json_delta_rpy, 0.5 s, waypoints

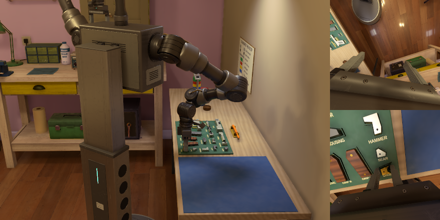R 235 -242 17, 0 0 -100, -84 -55 0, 30. L 366 429 578, 0 0 -100, 0 100 0, 110. Base. Camera -1204 -1049 863, 78 51 -36, 54 -84 0

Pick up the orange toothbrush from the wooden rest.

{"right": {"position": {"x": 5.9, "y": -4.0, "z": 20.1}, "rotation": {"roll": 0.0, "pitch": 0.0, "yaw": -2.0}, "grip": 0.26}, "left": {"position": {"x": 0.0, "y": -0.2, "z": 0.0}}, "base": {"forward": 0.0, "left": -0.1, "turn_left": 0.0}}
